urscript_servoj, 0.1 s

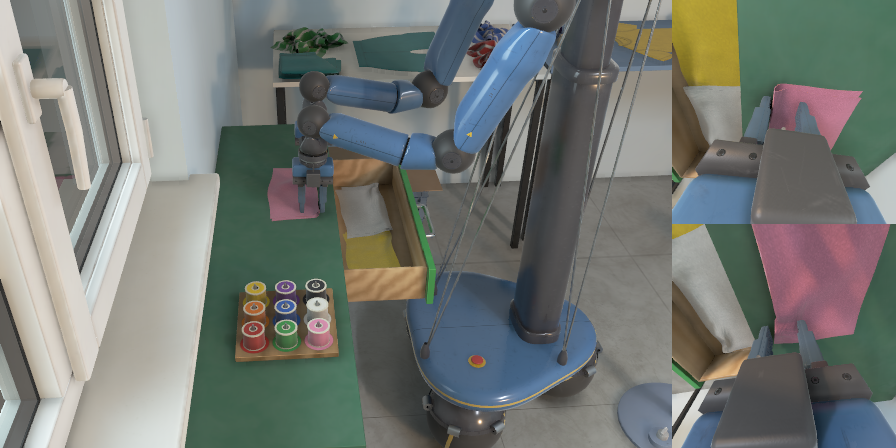R joints -16 15 91 -1 -104 -74, 518 -97 772, 4 0 -100, 100 0 4, 38. L joints -17 17 86 -1 -102 106, 527 85 763, 4 0 -100, 100 0 4, 38. Torso joints 618. Base. Camera 565 1552 1682, -5 -83 -55, -100 7 0
servoj([-0.2715, 0.2679, 1.5820, -0.0137, -1.8159, -1.2991]) # right
rq_move(152) # right
servoj([-0.2897, 0.2990, 1.5094, -0.0132, -1.7745, 1.8547]) # left
rq_move(152) # left
set_torso([0.618])
set_base([0.000, 0.000, 0.0000])

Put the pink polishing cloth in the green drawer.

servoj([-0.2700, 0.2733, 1.5715, -0.0131, -1.8127, -1.3004]) # right
servoj([-0.2899, 0.2992, 1.4872, -0.0144, -1.7542, 1.8552]) # left
set_base([0.000, 0.000, -0.0003])
